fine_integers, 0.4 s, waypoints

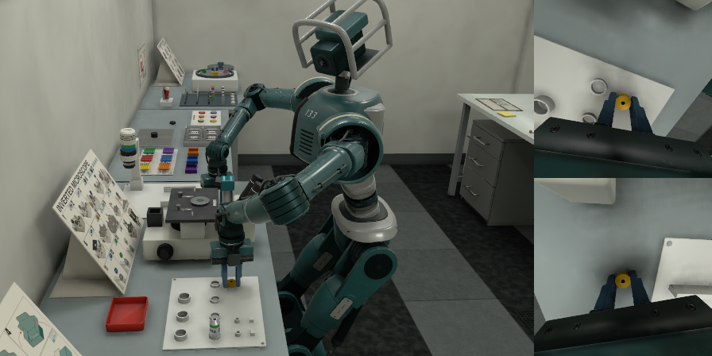R 383 -249 14, 1 0 -100, 96 28 1, 24. L 342 236 20, 0 0 -100, -99 -14 0, 24. Base. Camera 367 1456 847, -8 -92 -39, -100 8 3
38336,-24878,1437,18807,24999,113,2421,34213,23575,2028,-23712,20590,57,2421,0,0,0

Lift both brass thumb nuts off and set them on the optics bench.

38333,-24879,1237,18805,24996,107,3821,34223,23583,1728,-23813,20636,85,3621,-13,-3,-1
